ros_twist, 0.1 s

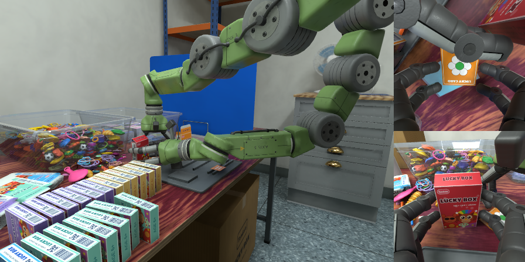R 622 103 49, 98 10 -19, 10 -100 0, 66, tips 18 -41 146, 18 41 147, -18 41 147, -18 -41 147. L 658 4 9, 0 0 -100, 72 69 0, 56, tips 19 36 136, 18 -36 136, -18 -36 136, -18 36 136. Base. Camera 98 622 269, 52 -83 -20, -85 -53 1

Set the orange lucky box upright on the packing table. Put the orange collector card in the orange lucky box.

right_twist: {linear: {x: 0.000, y: 0.000, z: 0.000}, angular: {x: 0.00, y: 0.00, z: 0.00}}
right_gripper: {position: 0.066}
right_thumb: {thumb_x: 0.000, thumb_y: 0.000, thumb_z: 0.000}
right_index: {index_x: 0.000, index_y: 0.000, index_z: 0.000}
right_middle: {middle_x: 0.000, middle_y: 0.000, middle_z: 0.000}
right_ring: {ring_x: 0.000, ring_y: 0.000, ring_z: 0.000}
left_twist: {linear: {x: -0.005, y: 0.002, z: -0.006}, angular: {x: 0.00, y: 0.00, z: 0.00}}
left_gripper: {position: 0.056}
left_thumb: {thumb_x: 0.000, thumb_y: -0.010, thumb_z: 0.000}
left_index: {index_x: 0.000, index_y: 0.012, index_z: 0.000}
left_middle: {middle_x: 0.000, middle_y: 0.012, middle_z: 0.000}
left_ring: {ring_x: 0.000, ring_y: -0.018, ring_z: -0.002}
cmd_vel: {linear: {x: 0.000, y: 0.000}, angular: {z: 0.00}}
